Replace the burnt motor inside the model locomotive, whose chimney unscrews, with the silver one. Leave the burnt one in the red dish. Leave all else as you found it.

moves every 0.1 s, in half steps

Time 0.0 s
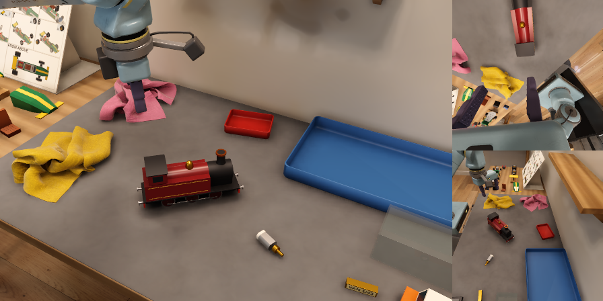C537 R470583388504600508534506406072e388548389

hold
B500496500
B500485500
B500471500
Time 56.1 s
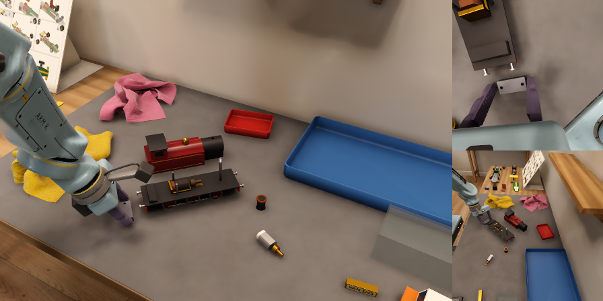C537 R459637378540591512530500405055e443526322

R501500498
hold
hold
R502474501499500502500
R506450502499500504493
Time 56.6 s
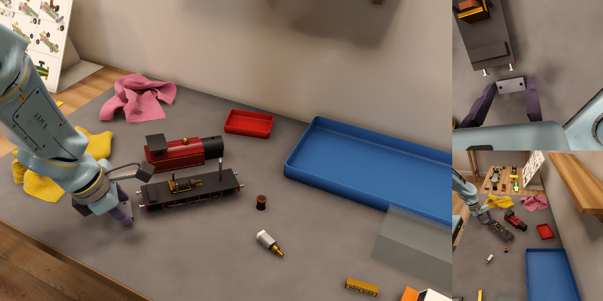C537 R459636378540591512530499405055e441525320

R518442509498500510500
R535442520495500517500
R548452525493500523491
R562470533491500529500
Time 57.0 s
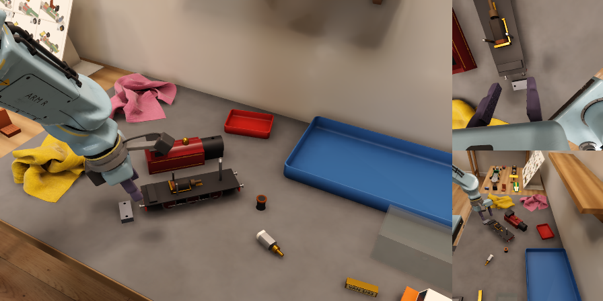C537 R466622382529595509530500405041e440523314

R570486534489500532492e609532513
R570490534489500534500
R559490530491500529496
R542494523494500521500
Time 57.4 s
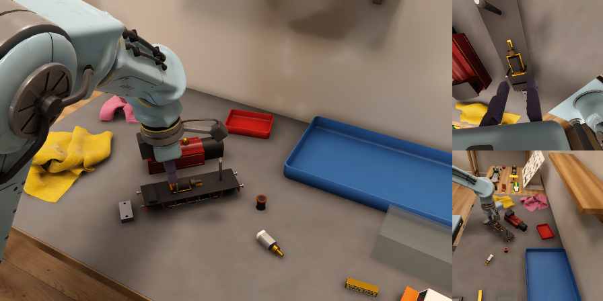C537 R481620389506600502530500405030e462531317

R526496515497500514500
R510498506
hold
R500500500
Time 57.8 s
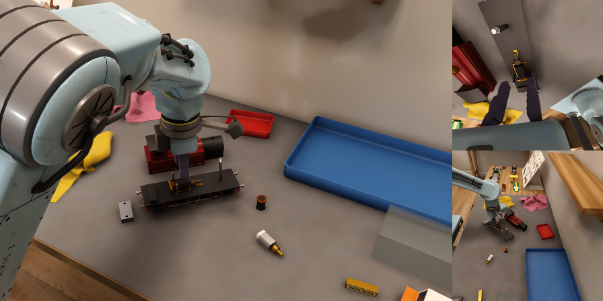C537 R484619391499600500530500405030e467534318

hold
hold
R500518500
R500534500
R502542501
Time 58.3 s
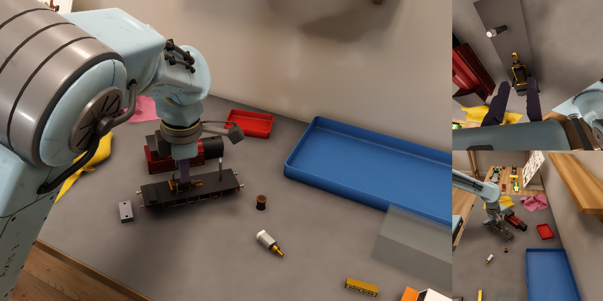C537 R484623391500600500530500404030e468535319

R499540502500500500496
R499528504
R498516506
R499506504
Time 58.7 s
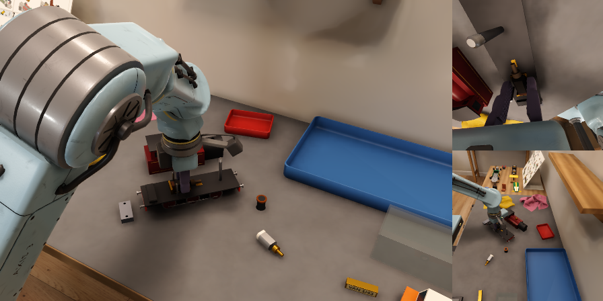C537 R484629392500600500530500404026e471537322

hold
R500500500
R500500500500500500474
hold
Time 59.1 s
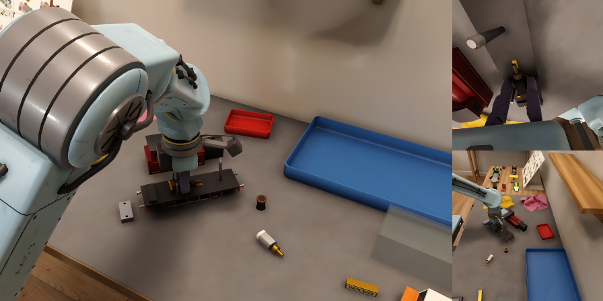C537 R484629392500600500530500404023e471537322

R500500500
hold
hold
hold
